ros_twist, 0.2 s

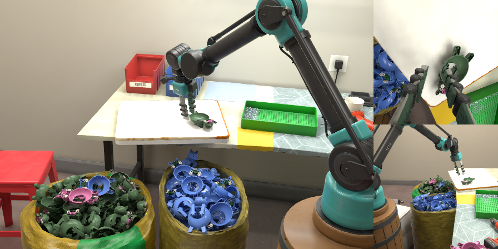R 760 -561 787, -10 -28 -95, -38 -88 30, 32. Camera 463 1067 1540, 17 -88 -44, -98 -19 2

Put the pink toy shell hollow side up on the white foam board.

twist: {linear: {x: 0.162, y: 0.150, z: 0.006}, angular: {x: 0.12, y: -0.13, z: 0.21}}
gripper: {position: 0.032}
